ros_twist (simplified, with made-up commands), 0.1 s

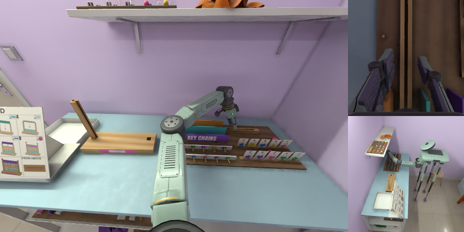R 836 -349 75, 0 -47 -88, -100 0 0, 40. Base. Head 3 36. Camera 243 5 555, 81 4 -59, 5 -100 0

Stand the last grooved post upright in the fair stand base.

twist: {linear: {x: 0.001, y: -0.008, z: -0.120}, angular: {x: 0.00, y: 0.00, z: 0.00}}
gripper: {position: 0.040}
cmd_vel: {linear: {x: 0.000, y: 0.000}, angular: {z: 0.00}}
head: {pan: 0.00, tilt: 0.00}
